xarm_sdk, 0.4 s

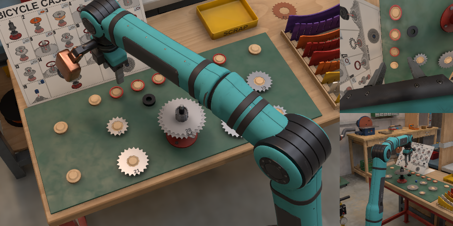R 664 397 123, 2 0 -100, -92 -39 -2, 59. Camera -157 408 1143, 53 -11 -84, -24 -97 -2
arm.set_servo_cartesian([663.8, 396.7, 122.8, -178.9, -0.2, -67.1])
arm.set_gripper_position(453)

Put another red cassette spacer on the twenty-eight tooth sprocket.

arm.set_servo_cartesian([672.5, 400.3, 50.2, -180.0, 0.1, -67.0])
